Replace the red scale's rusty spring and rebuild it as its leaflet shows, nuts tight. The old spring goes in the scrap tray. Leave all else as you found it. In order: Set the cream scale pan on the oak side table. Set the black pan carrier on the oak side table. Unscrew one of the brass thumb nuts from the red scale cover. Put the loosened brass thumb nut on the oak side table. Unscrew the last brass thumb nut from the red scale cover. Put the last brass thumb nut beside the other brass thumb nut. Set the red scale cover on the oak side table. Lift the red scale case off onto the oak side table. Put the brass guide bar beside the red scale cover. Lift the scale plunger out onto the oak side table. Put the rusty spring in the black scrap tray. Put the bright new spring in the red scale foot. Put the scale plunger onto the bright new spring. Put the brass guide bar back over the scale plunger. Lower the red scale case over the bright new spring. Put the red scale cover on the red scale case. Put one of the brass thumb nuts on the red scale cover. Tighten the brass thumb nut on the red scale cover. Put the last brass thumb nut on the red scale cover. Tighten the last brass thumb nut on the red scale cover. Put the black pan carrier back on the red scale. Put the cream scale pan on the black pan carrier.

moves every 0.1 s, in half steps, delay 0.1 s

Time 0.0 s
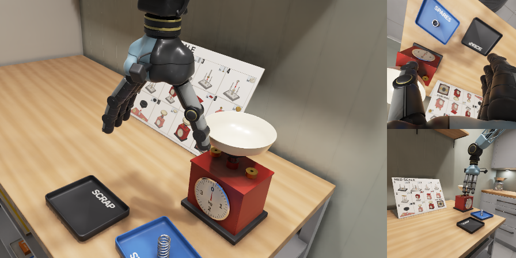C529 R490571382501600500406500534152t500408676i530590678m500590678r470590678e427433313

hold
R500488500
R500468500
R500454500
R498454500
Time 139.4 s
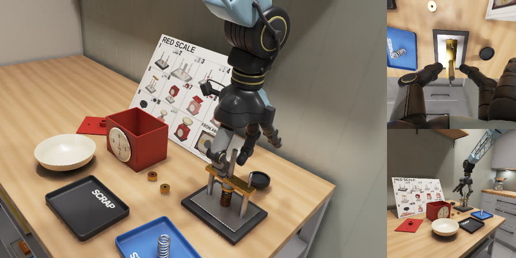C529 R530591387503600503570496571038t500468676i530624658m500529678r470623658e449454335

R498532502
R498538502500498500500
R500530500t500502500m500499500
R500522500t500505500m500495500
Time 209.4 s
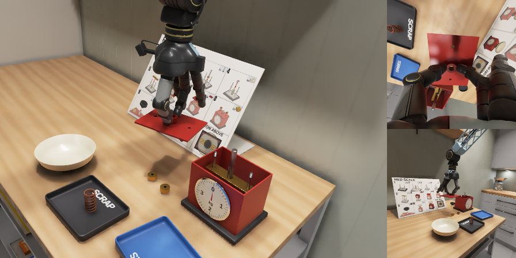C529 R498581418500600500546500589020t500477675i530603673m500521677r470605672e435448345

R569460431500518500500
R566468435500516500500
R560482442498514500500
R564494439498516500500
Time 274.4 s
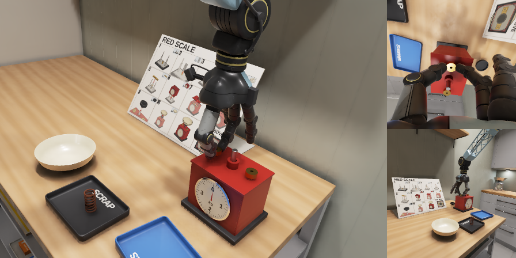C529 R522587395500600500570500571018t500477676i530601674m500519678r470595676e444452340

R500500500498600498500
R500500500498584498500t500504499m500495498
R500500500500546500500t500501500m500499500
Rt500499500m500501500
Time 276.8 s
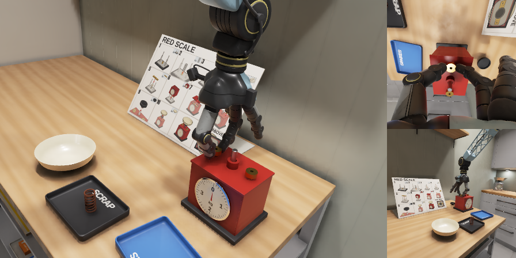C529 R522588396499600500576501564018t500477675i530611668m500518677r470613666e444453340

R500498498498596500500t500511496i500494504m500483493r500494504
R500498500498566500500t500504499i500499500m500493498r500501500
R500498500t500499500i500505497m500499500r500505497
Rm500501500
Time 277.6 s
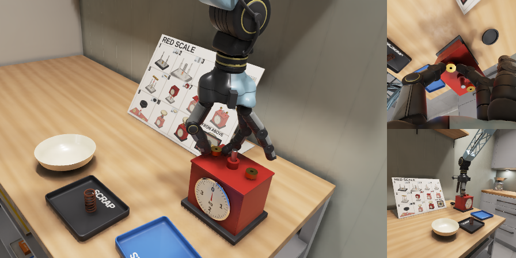C529 R522587395500600500599500513022t500475675i530610669m500520678r470612667e440452346

R500500500502402502500t500497500
R498500500502402502500t500498499
R500500500500402500500t500499500i500504497m500502500r500504498
R498500500500400500500t500502500i500514488m500499500r500513490e526504461
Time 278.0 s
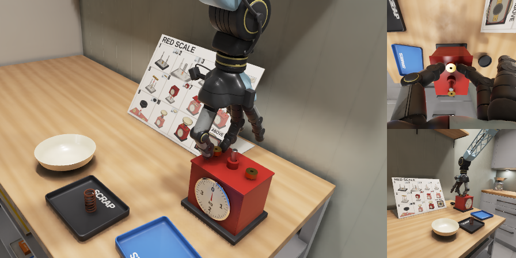C529 R522587395500600500562500579026t500472675i530610669m500522678r470612667e446452338

R498500500500402500500t500503501m500497501
R500502498502408502500t500504500
R500500500500442502500t500504500m500501500
R500500500500486500500t500501500m500497499
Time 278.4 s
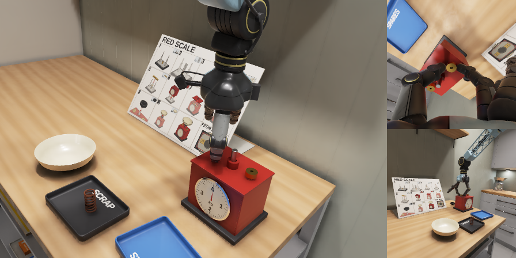C529 R522588395500600500506500600023t500475676i530623658m500521679r470622660e450453332

R500500502500540500500t500505498i500498502m500489496r500501499
R500500500500580500500t500511496i500495504m500480492r500497503
R500500500500598500500t500513495i500492506m500477491r500493506
R500498500500600498500i500492506r500491507
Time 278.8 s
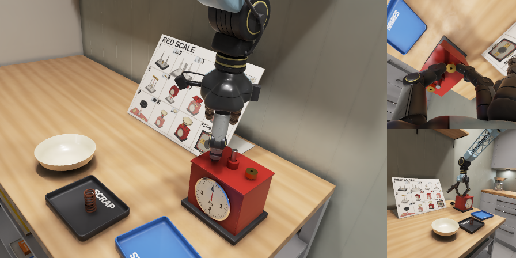C529 R522588396500600500524500597019t500477675i530622658m500519678r470621661e449453334

R500498498498600498500t500513496i500492506m500480492r500491507
R500498498498600500500i500492505r500493505
R500498498500600500500i500492505r500495503
R500498498500600500500i500492505
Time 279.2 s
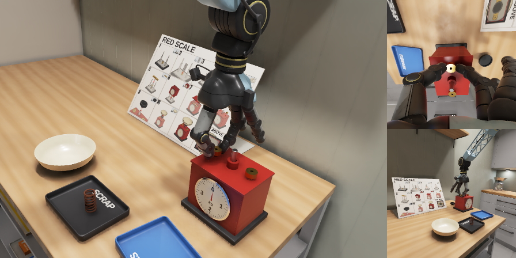C529 R522588396500600500582500557018t500477675i530613665m500518677r470611668e444452342

R500498500498584500500t500508498i500498502m500488496r500500501
R500498500498546500500t500501499i500503498m500498499r500502499
Rt500499500i500505497m500501500r500502499
hold
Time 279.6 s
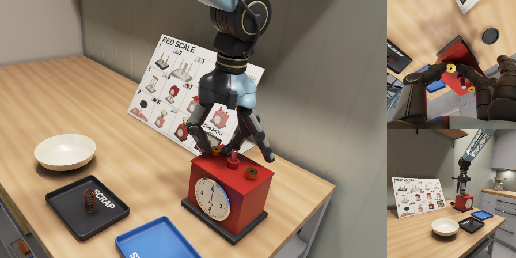C529 R522588395499600500600501505019t500477676i530608669m500519678r470610669e440453347

R500500500500482498500t500499500
R500500500500446500500m500501500
R500500500500416500500t500497500m500503500
R500500500500402500500e526500459
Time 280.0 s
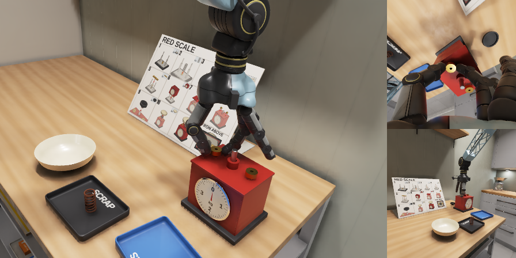C529 R522588395500600500596500528023t500475676i530612666m500521678r470610669e442452344

R498500500502402500500t500498499
R498500500502402502500i500503498m500502500r500503498
R500502500500402502500t500501500i500513490m500499500r500514489
R500502502500402500500t500504501m500496500
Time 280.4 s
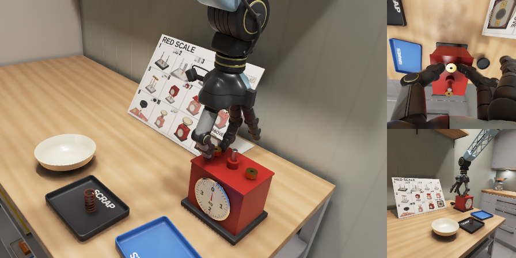C529 R522588395500600500562500579027t500473675i530612666m500523678r470611668e446452338

R498500500500402500500t500503501
R498498498500422500500t500504500r500506495
R500500500500460502500t500502499i500501500m500496499r500503497
Rt500507497i500498503m500488495r500499501
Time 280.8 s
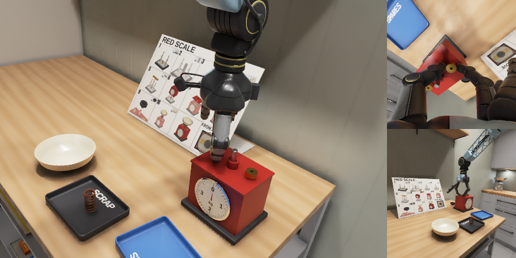C529 R522588395501600500497500600022t500476676i530624657m500521678r470623658e450454331

R500500500t500511496i500493506m500480492r500494505
Rt500513495i500493506m500479491r500493506
R500498500500522500500i500492506r500492506
R500498500500560498500t500513496i500492506r500492506
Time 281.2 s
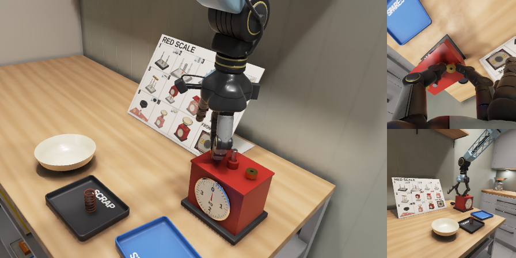C529 R522588396500600500496500600018t500477675i530619661m500519677r470619662e451454331

R500498500500588498500i500492506r500492506
R500498500500600500500i500492505r500492505
R500498498500600500500i500492505m500480492r500492505
R500498498498600500500i500492505r500494504
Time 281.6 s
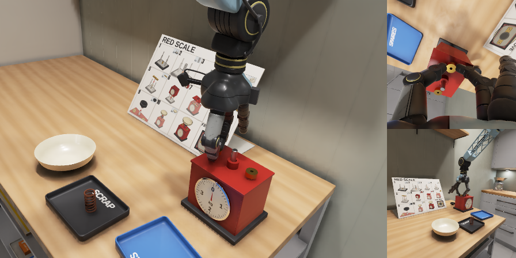C529 R522588396500600500547500588018t500477675i530611668m500518677r470610669e447453337

R500498500498600500500i500492505r500493504
R500500500498600500500t500512495i500492505
R500498500500598498500t500510496i500495503m500483493r500498501
R500498500500570498500t500505498i500500499m500492497r500502499
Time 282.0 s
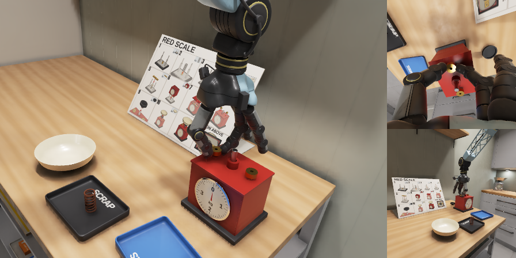C529 R522588395499600500594501535018t500477675i530601674m500518677r470602674e442453344

Rt500501500i500505497m500501500r500504498
Rt500499500i500505497
R500500500500496500500m500501500
R500500500500470500500t500499500
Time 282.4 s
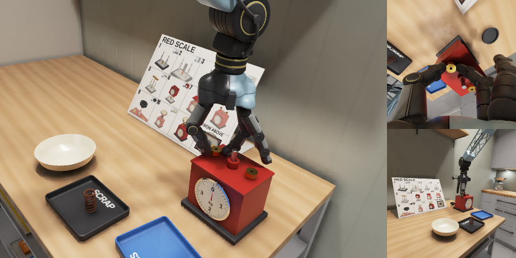C529 R522588395500600500600500505021t500476676i530603673m500520678r470604672e440453347

R500500500500434500500t500499500m500502500
R500500500500408500500t500497500m500503500
R500500500500400500500e528500461
R500500500500400502500m500501500
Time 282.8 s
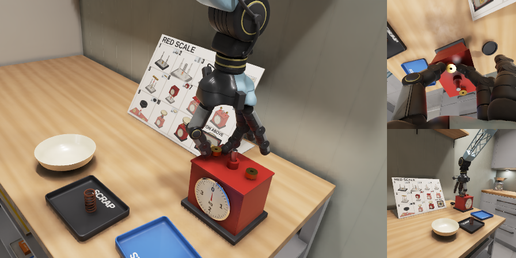C529 R522588395500600500590500543024t500474676i530604672m500522678r470604672e442453344

R500500500500402502500i500506496m500501500r500506496
R498500500500402502500t500502500i500521485m500499500r500520485
R498498500502402500500t500505500m500496500
R500498500502406500500
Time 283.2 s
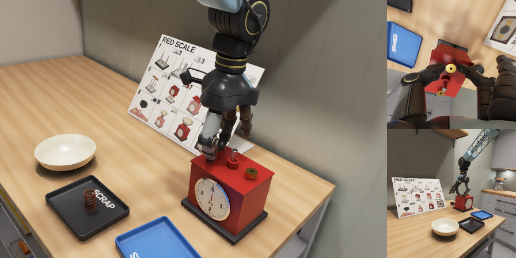C529 R522588396500600499540501592027t500473676i530610668m500523678r470611668e447453336

R500500500500438500500t500502500m500501500
R498500500500480500500t500504498i500500499m500493497r500499500
R498500500500534500500t500509496i500496504m500485494r500495504
R500500500500578500500t500513495i500493506m500479492r500493506
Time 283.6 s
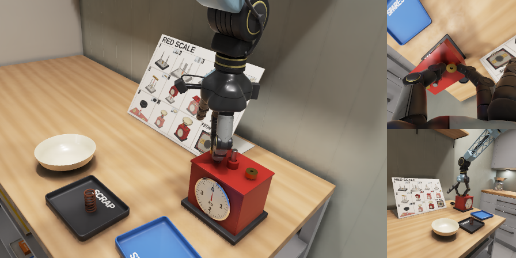C529 R522588396500600500497500600022t500476676i530624658m500521678r470623658e450453332

R500500500500598500500i500492506r500492506
R500498500500602500500t500512496i500492506r500492506
R500498500500600500500i500492506r500492506
R500498500498600500500i500492505r500492505
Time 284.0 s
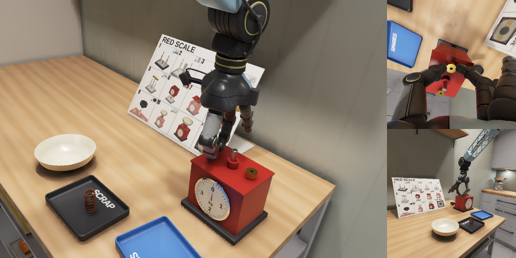C529 R522588395500600500555500584018t500478675i530615665m500519677r470614665e446453338

R500498500498600500500i500492505r500492505
R500498500498600498500i500492505r500492505
R500498500500586498500t500508497i500497502m500487495r500497502e482500524
R500498500500550500500t500502499i500502499m500497499r500502499
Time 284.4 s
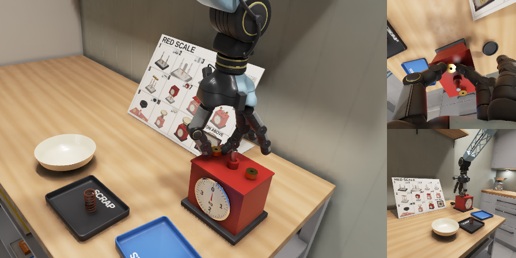C529 R522588395500600500596500526018t500477675i530606670m500519677r470606671e441453345

R500498500500516500500t500499500i500505497m500501500r500505497
hold
R500498500500486500500m500501500
R500500500500450500500t500499500m500501500
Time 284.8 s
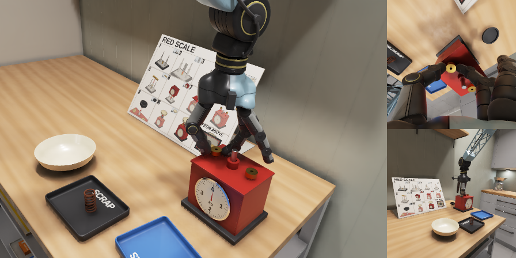C529 R522588395500600500600500504021t500476675i530609669m500520677r470608670e440453347

R500500500500418500500t500498500m500502500
R500500500500402500500
R500500500500400502500m500501500
R500500500500402502500
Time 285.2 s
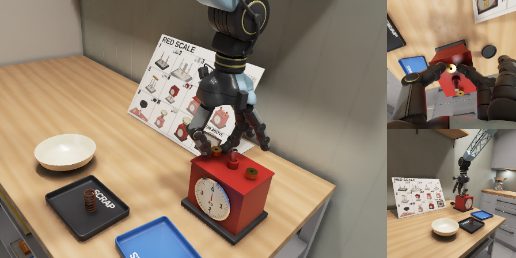C529 R522588395500600500581500559025t500474675i530609669m500522677r470609669e444453341

R500500500502402500500i500508494m500501501r500509494
R498500500502402500500t500503501i500515488m500498501r500516488
R498500498500402500500t500504500m500497500
R500500500500420502500
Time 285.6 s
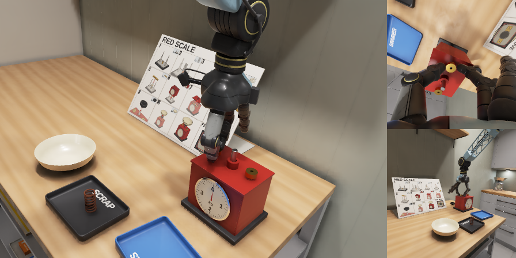C529 R522588396500600500532500595025t500474675i530616664m500523678r470617664e448453335

R500500500500458502500t500502499i500503498m500495498
R500500500500508500500t500507497i500496504m500487495r500498502
R500500502500558498500t500512495i500493506m500480492r500493506
R500498500500590500500i500493506m500479492r500491508
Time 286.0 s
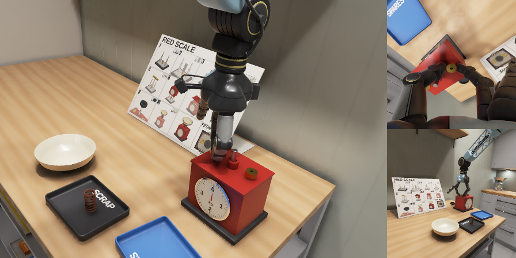C529 R522588396500600500500500600020t500477675i530624658m500520678r470624658e450454332

R500498500500600500500t500513495i500492506r500491507
R500498498500600500500i500492506r500491507e479496528
R500498500498600498500i500492506r500493505
R500498498498600500500i500492505
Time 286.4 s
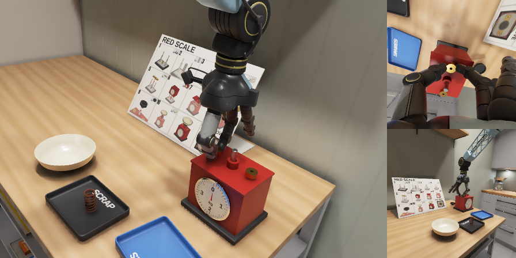C529 R522588396500600500562500578018t500477675i530614665m500518677r470612668e446453339

R500498500498600500500i500492505
R500498498500598500500t500511496i500495503m500482493
R500498500500570498500t500505498i500501500m500492497
Rt500499500i500505497m500500501
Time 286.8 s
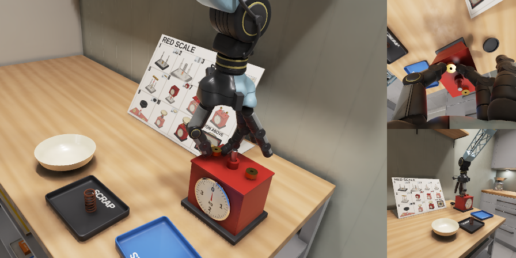C529 R522588395500600500598500518018t500477675i530605671m500518677r470608670e441453346

Rm500501500
hold
R500498500500470500500t500500499i500505497m500501499
R500500500500432500500t500499500i500505496m500502500
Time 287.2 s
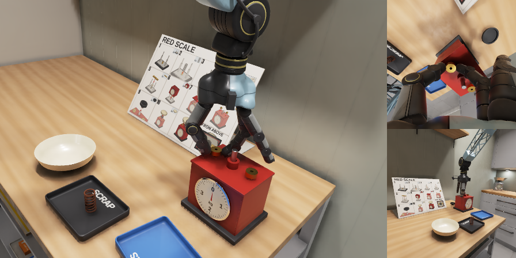C529 R522588395500600500600500505022t500475675i530607671m500520678r470608670e440453347

R500500498500408502500t500498500m500502500
R500500500500402502500t500498500i500500499
R500500502500400500500
R498500500502400500500e526502461
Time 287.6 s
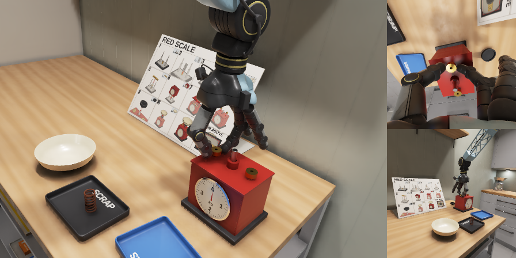C529 R522588395500600500581500558025t500474675i530611668m500522678r470608670e443453342

R498500500500402502500t500501501i500515489m500499501r500516487
R500500498500402502500t500503501m500497501
R498500502500406500500m500497500
R498498500502438500500t500505500m500499500
